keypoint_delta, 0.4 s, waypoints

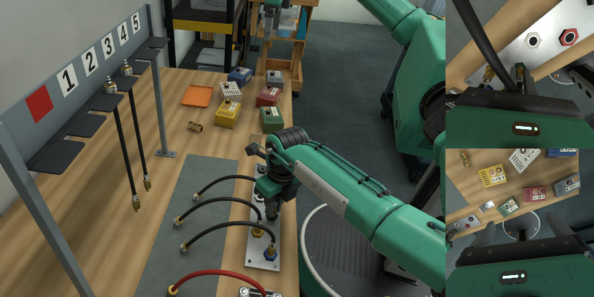R 172 335 1000, 0 100 0, 35 0 94, 110. L 150 606 485, 0 100 -1, 82 1 57, 17. Camera 1450, 2 64 76, 100 -4 0

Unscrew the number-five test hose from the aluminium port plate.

R501500500499500500499500500 L501500500470500499527500501
